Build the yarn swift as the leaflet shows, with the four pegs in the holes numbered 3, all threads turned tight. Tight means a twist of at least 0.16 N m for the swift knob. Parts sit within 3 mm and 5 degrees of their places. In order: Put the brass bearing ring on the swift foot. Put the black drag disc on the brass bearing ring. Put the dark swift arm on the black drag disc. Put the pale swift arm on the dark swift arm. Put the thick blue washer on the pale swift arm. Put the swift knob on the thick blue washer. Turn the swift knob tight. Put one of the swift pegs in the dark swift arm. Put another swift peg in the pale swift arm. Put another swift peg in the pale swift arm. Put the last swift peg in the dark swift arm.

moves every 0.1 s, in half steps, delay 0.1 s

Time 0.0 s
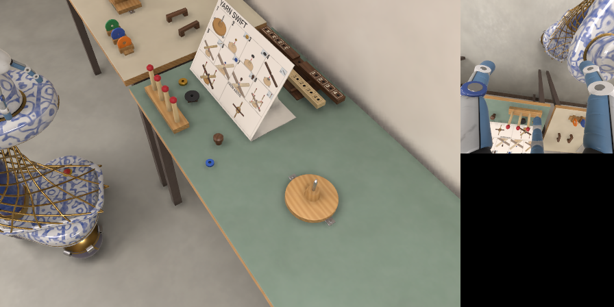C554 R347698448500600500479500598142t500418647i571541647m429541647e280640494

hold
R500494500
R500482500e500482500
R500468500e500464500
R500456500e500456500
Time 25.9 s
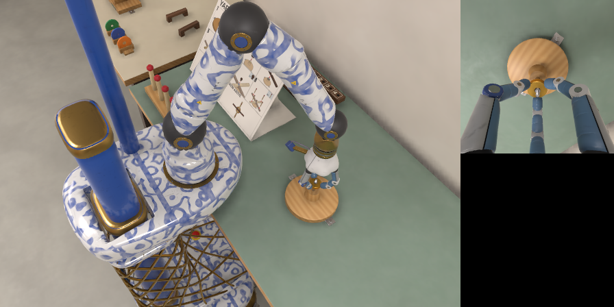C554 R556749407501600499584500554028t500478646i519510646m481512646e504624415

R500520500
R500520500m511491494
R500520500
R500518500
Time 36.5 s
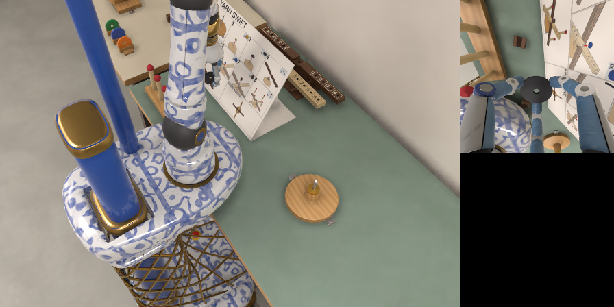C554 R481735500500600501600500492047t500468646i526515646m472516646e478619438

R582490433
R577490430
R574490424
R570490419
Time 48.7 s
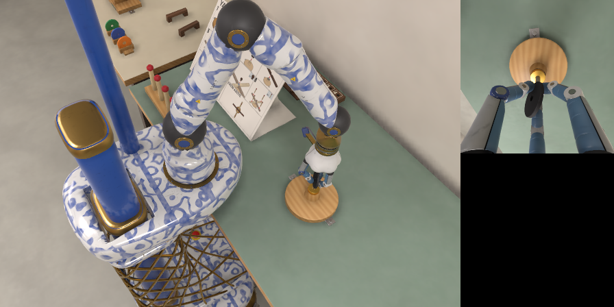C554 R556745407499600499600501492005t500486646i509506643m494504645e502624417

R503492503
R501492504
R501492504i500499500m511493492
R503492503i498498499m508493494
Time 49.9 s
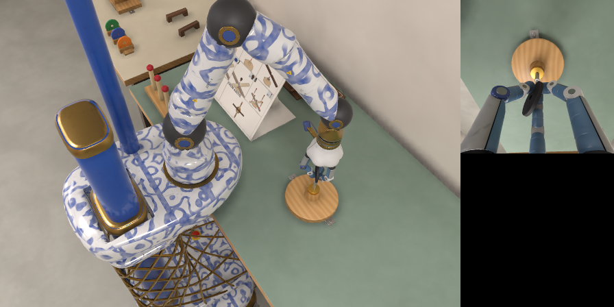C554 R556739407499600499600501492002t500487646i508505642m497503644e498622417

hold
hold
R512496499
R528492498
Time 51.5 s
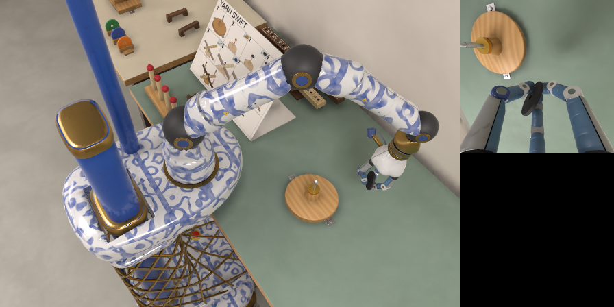C554 R594747405478597501597522493002t500487646i508504642m496503644e535650415

R512568499500500508500
R504568501500500508500
R500558500501500506500
R500544500501500504500
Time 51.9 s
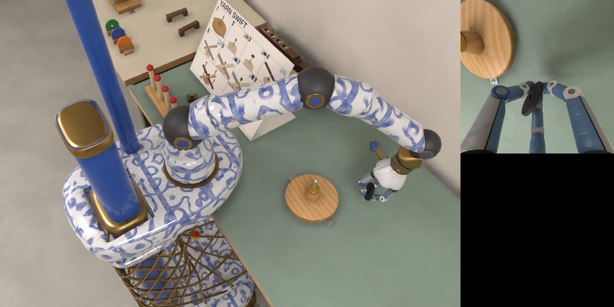C554 R596762405470595502595530493002t500487646i508504642m496503644e543664414

R500530500
R500518500
R500514498
R500510500t500510495m505491495
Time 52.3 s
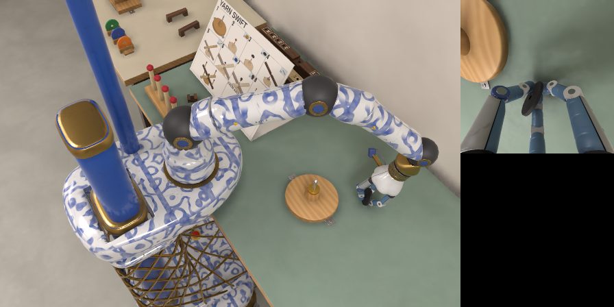C554 R596769405469595502595531493002t500487646i508504642m496503644e546670413

R500506500
hold
hold
R500500500
hold
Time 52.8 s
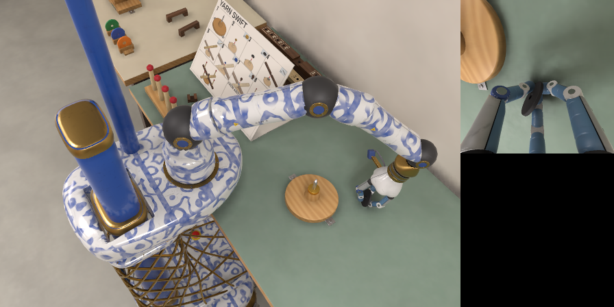C554 R597770405469595502595531493002t500487646i508505642m496503644e546671413

hold
Rt500505498i498499499m503495498
R500498500t500501500i500500501m501500500
Rt500499500i501501500m499501500
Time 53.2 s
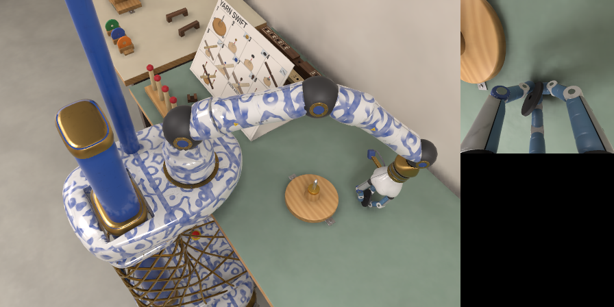C554 R597770405469595502595531493002t500487646i508504642m496503644e546671413

Rt500499500i502501500m498501500
Rt500499499i500500499
Ri498499499
R500498500t500497499i501500500m497501500
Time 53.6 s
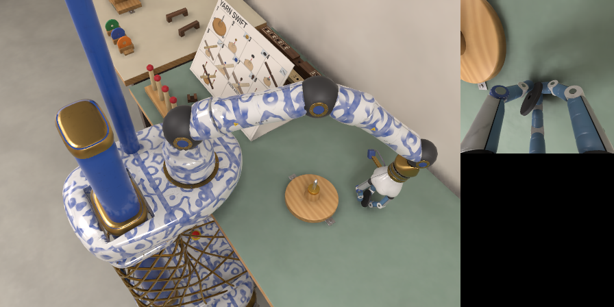C554 R597770405469595502595531493006t500485647i510506643m494504644e546671413

R500492500t500497500i500499500m496502500
R500490500t500495500i503502501m493504500
Ri506504502m491505501
R500498498t500497500i507505503m491505502
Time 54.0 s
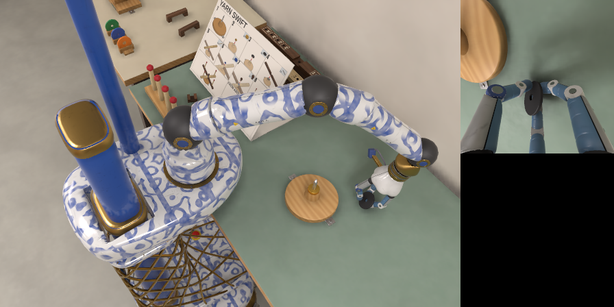C554 R597768405469595502595531493011t500481646i510505643m491506644e546670413

Ri507504503
R500500498501500496500t500496500i507504502m494503501
R498500498500500490500m495502501
R496500499499500486500t500495501i506504501m494503501
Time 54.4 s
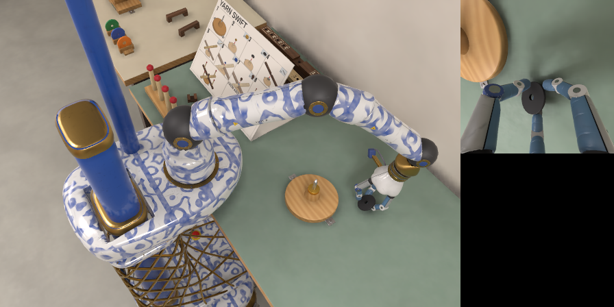C554 R597768405470595502595530493026t500478646i517510646m482511646e545669413

R498498498499500484500t500496500
R498498498499500484500t500495500i505503500m495503500
R498500498499500484500t500496500i504502500m496503500
R498500498499500484500t500496500i504502500m496502500
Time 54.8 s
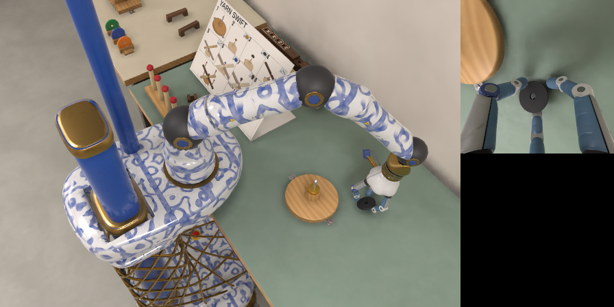C554 R596768405481598502598519493038t500472647i523514647m477513647e542661413

R496500499497500484500t500496500i504502500m496502500
R496502499496500482500t500495500i505503500m496502500
R498502498498500482500t500495500i505503500m496503500
R498500498499500488500t500496500m496503500
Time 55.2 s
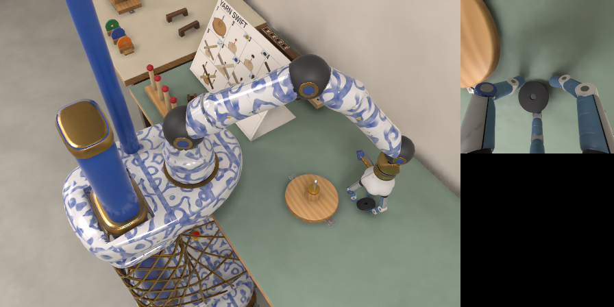C554 R596769404496600500600504493051t500466647i529517646m471516647e537654414

Rt500496500i504502500m496503500
Rt500497500
Rm498501500
hold
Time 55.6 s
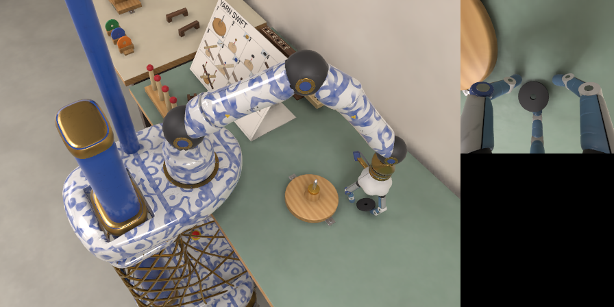C554 R596769404500600500600500493059t500462647i532519647m468519647e537653414

hold
Rt500497500i503502500m497501500
hold
hold
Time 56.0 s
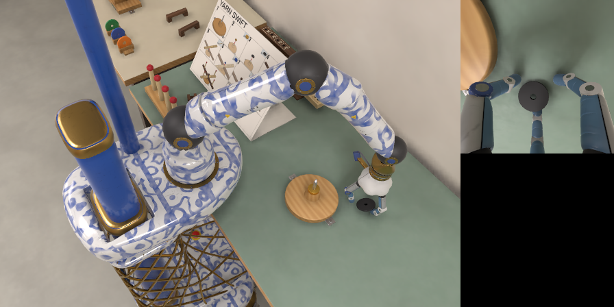C554 R596769404499600500600501493062t500461647i534519647m466520647e537653414

hold
Rt500497500i503502500m497502500
hold
Ri502501500
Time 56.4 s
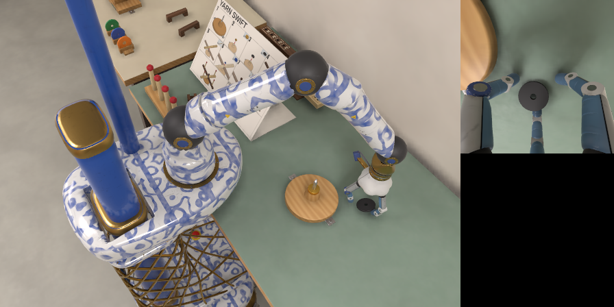C554 R596769404499600500600501493067t500458647i536521646m464521647e537653414

hold
Rt500497500i502501500m498501500
hold
Ri502501500m498501500
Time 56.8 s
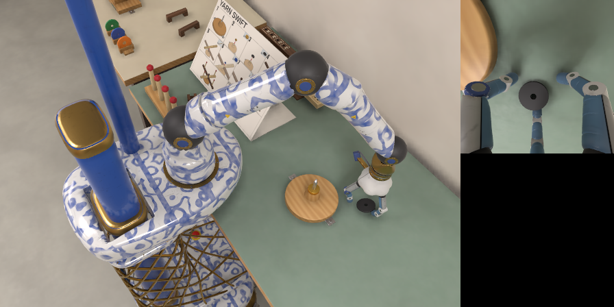C554 R596769404499600500600501493073t500456647i538522646m462522647e537653414

hold
hold
hold
R500500492
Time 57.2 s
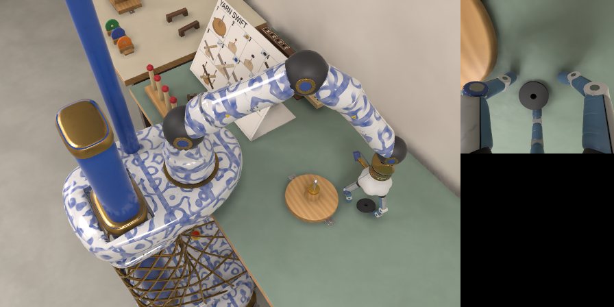C554 R596769404499600500600501493076t500454647i540523646m460523647e537653414

R500500484
R500500482
R499500484
hold
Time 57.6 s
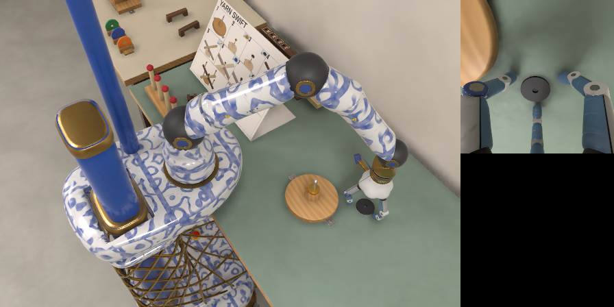C554 R596769401499600500600501493076t500454647i540523646m460523647e537653412

R499500496
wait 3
Rt500501500i499499500m501499500
Rt500505499i494497499m506497499
Rt500509499i489494498m511494498
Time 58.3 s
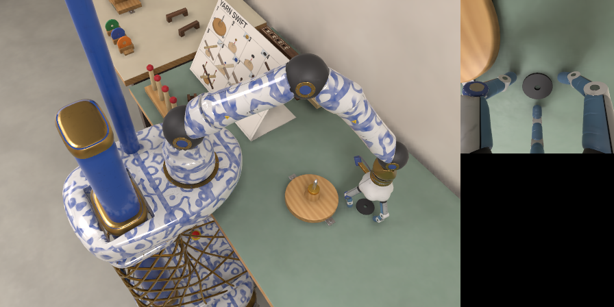C554 R596769400499600500600501493076t500454647i540523646m460523647e537653412

Rt500513498i485491497m516491497
Ri489493498m511493498
Rt500499501i502501501m498501501
Rt500497502i506503503
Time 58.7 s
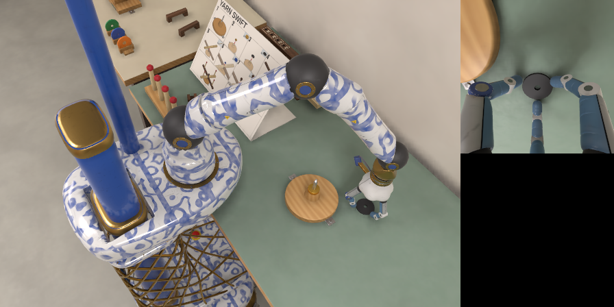C554 R596769400499600500600501493048t500466645i527515644m473515644e537653412

R500500500i507504503m494504502
R500504500i502501501m498501501
R500506500t500501500
R500506500t500505500i496498500m504498500
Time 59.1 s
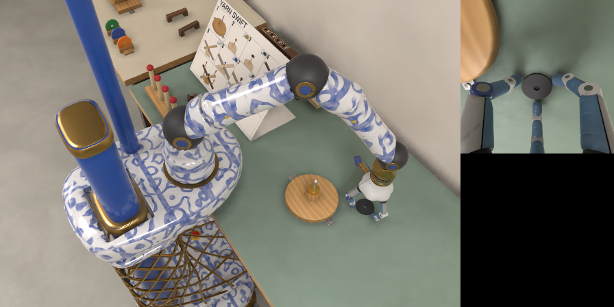C554 R596769400500600500600500493058t500463647i532518646m468518646e537653412

hold
Rt500505500
Rt500505500i496498500m504498500
Rt500505500i496498500
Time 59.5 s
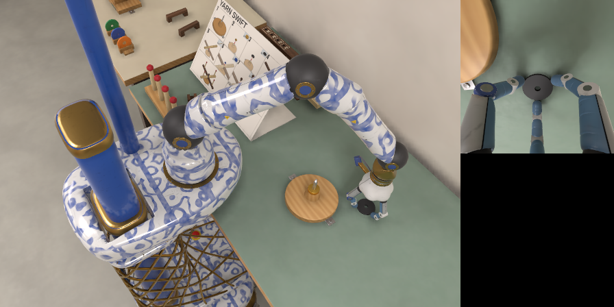C554 R596769400500600500600500493051t500468647i530517646m470517646e537653412

Rt500505500i496498500m504498500
Rt500501499i500501500m500500501
Rt500505499i494497499m505497499
Rt500506498i492496498m507496498
hold
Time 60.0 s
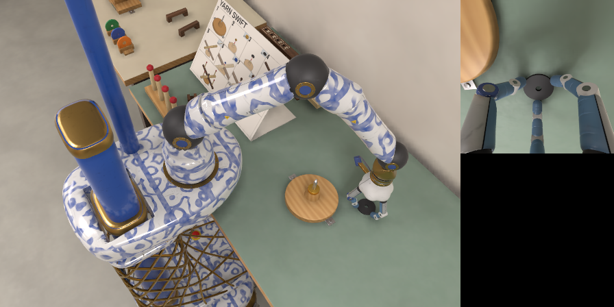C554 R596769400500600500600500493046t500472647i528516646m472516646e537653412

Ri493496498m507496498
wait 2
R498502500
R498498500
R500494500
R500492500t500504499i494497499m505497499
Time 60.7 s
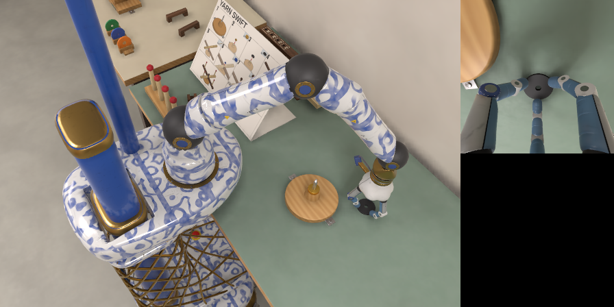C554 R596769400500600500600500493039t500475645i525514645m475514645e537653412

R500488500t500504499i494497499m506497499
R500486500t500505498i493496498m507496498
R500490500t500506498i492495497m508496497
Rt500507497i491495496m509495496
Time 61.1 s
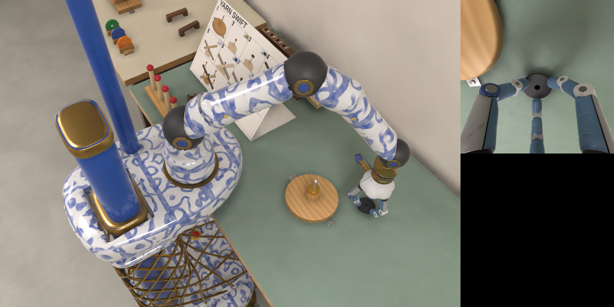C554 R596766400499600500600501493038t500475646i524514646m475513646e536652412

Rt500508497i490494496m511495496
Rm511494496
hold
hold
R500486500
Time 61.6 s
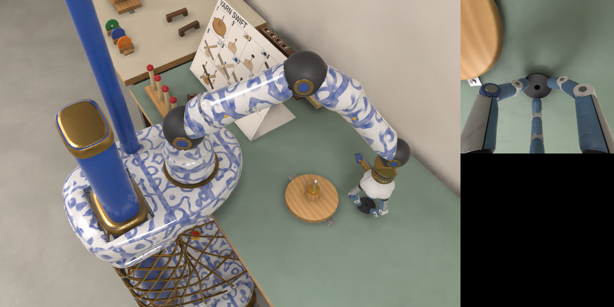C554 R596766400499600500600501493037t500476646i523514646m476513646e536652412

R500470500
R500450500
R498436500
R494424501
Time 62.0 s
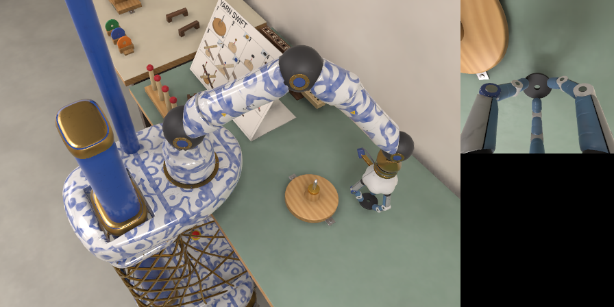C554 R596758400500600500600500493037t500476646i523514646m476513646e533648412

R488420503
R477422505
R467426507
R453434510
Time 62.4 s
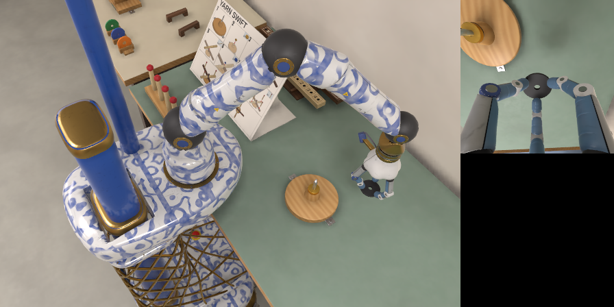C554 R592741401500600500600500493037t500475646i523514646m476513646e525639413

R441446513
R432458515
R423470515
R419482516
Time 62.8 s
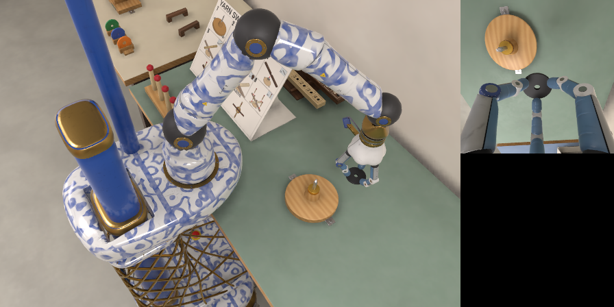C554 R576729404500600500600500493037t500475646i523514646m476513646e507626416

R420490518
R426496516
R437500514
R455500510
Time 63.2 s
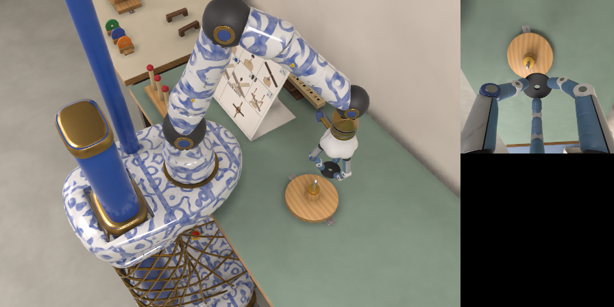C554 R562728406500600500600500493037t500475646i523514646m476513646e496621416

R473500506
R486500503
hold
hold
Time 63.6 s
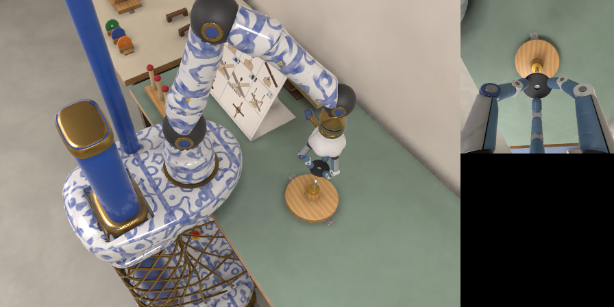C554 R556728407500600500600500493037t500475646i523514646m476513646e490619416

R500500500
hold
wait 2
R500514498
R500530498500500498500
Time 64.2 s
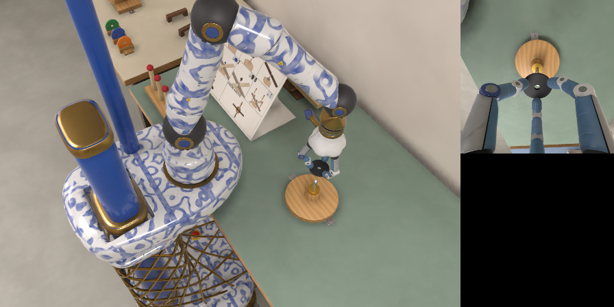C554 R556728407500600500600500493037t500476646i523514646m476513646e491619416

R500544500
R498550500498500498500
R498542498
R498530500
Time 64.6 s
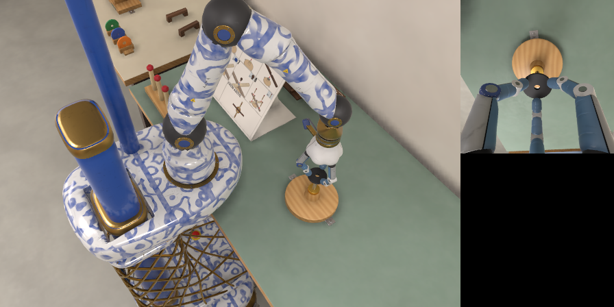C554 R556738407500600499600500493037t500475646i523514646m476513646e496621416

R500520500
R500514500
R500506500
R500502500
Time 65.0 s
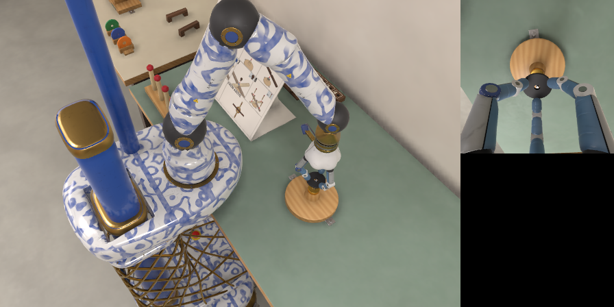C554 R556743407501600499600499493037t500475646i523514646m476513646e499622417

hold
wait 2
R500504500
R500508500
R500508500
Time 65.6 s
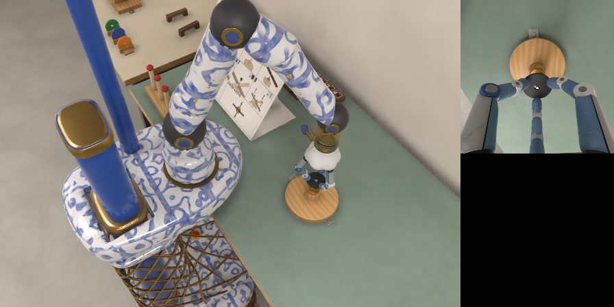C554 R556743407501600499600499493037t500475646i523514646m476513646e500622417

R500508500
R500512500
R500514500
R500516500
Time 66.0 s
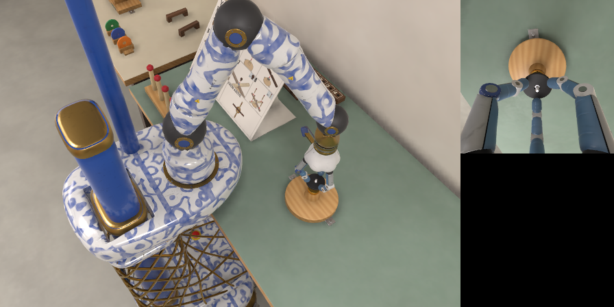C554 R556745407501600499600499493037t500476646i523514646m476513646e502623417

R500518500
R500518500
R500518500
R500518500
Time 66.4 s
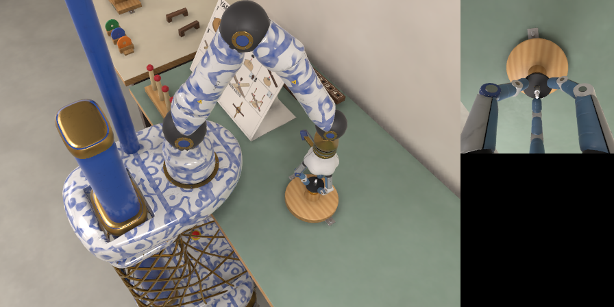C554 R556750407501600499600499493037t500476646i523514646m476513646e505625416

R500516500
R500510500
hold
hold
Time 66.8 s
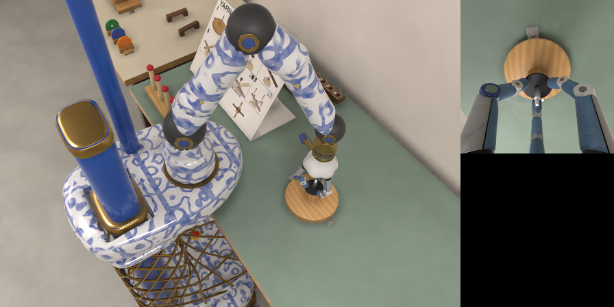C554 R556753407501600499600499493037t500475646i523514646m476513646e507626416

hold
Rt500506497i492495496m509496496
Rt500499500i499499499m502500499
Rt500490501i507503501m494504501
Rt500487501i509505501m491506501
Rt500488501i510506501
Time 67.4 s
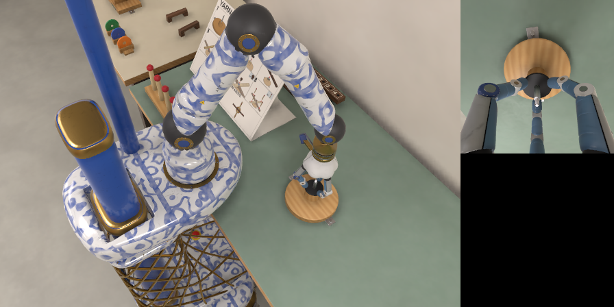C554 R556753407501600499600499493048t500468646i527516646m472516646e507626416

Ri506503500
hold
hold
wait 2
R500484500
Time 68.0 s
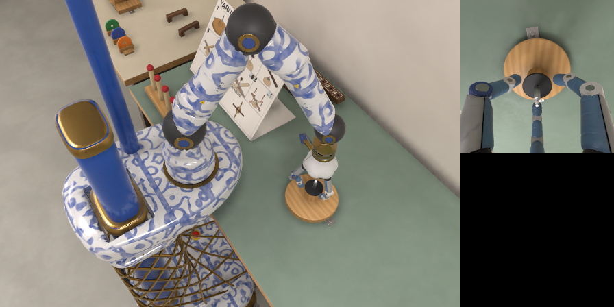C554 R556753407501600499600499493060t500462646i533519646m467519647e507626416

R500468500
R500456500
R500448502t500497500i502502500m497502500
R506440519500496500500t500495500i504503500m496502500
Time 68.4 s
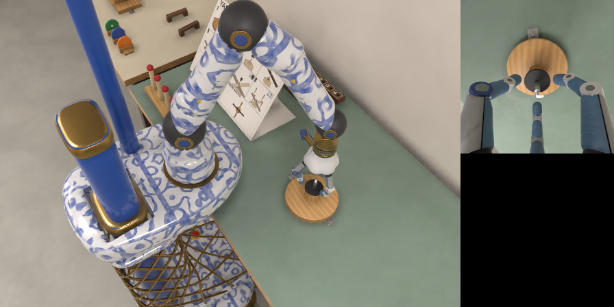C554 R556747407501600499600499493060t500462646i533519646m467519647e502624417

R511440543500492500500m496502500
R520460571500490498500
R524486593500488498500
R528502600502486500500
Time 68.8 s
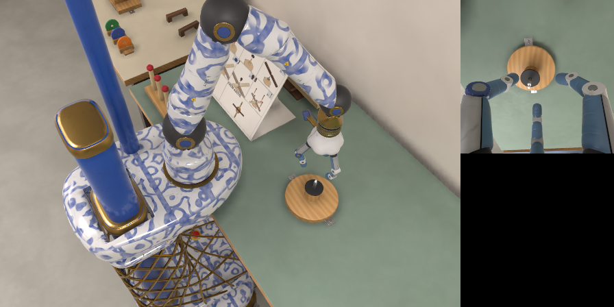C554 R559735419502600499600498499069t500457646i537521646m463521647e496621421

R527508603502486500500
R527508603502488498500
R526508601501488496500
R526510601501486496500
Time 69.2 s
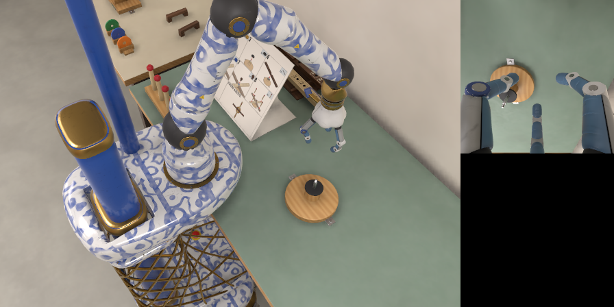C554 R564736442503600499600497509070t500457646i537522646m463521647e501624428

R526510601502486498500
R523510604503488497500
R518510602503488497500
R513510604502486498500
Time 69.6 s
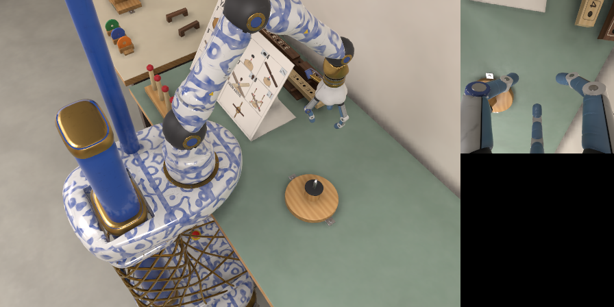C554 R569738462505600500598495517070t500457646i537522646m463521647e506628435

R511510604501486496500
R504510603501488496500
R500510602502488498500
R496510603503486497500
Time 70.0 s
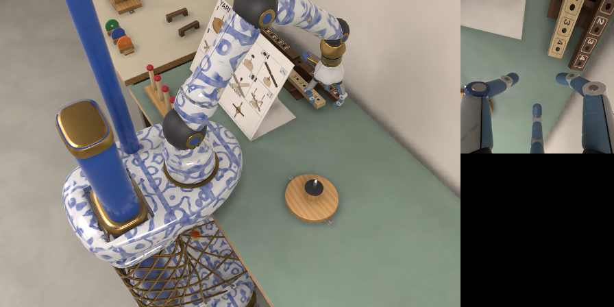C554 R570740485506600501596494527070t500457646i537522646m463521647e511634446

R490510605503486497500
R488510603503488497500
R486510603502488498500
R484510604501486496500
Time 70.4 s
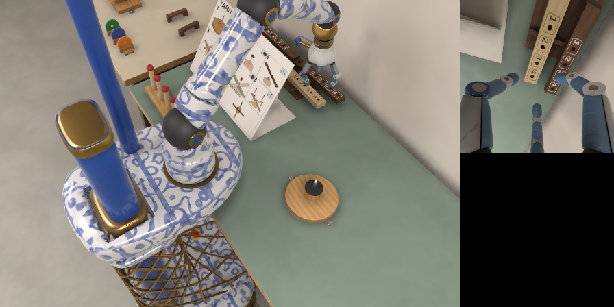C554 R568742509507600502593492536070t500457646i537522646m463521647e513642457

R484510604503486495500
R484510604503488497500
R485512601503488497500
R487516599503488497500
